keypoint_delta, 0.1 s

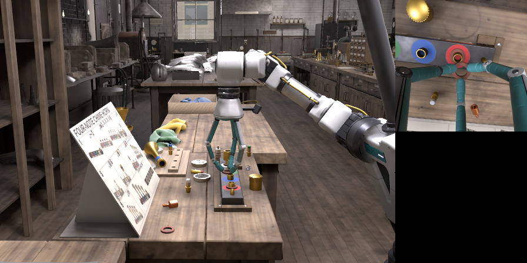R 85 373 1200, -1 100 -1, -41 -1 -91, 21, tips 0 -15 198, 15 9 198, -16 9 199. Base. Camera 471, 0 22 98, 100 1 0

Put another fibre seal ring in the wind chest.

R510502561496500488507501516t500508498i489494496m511494496 B500500500
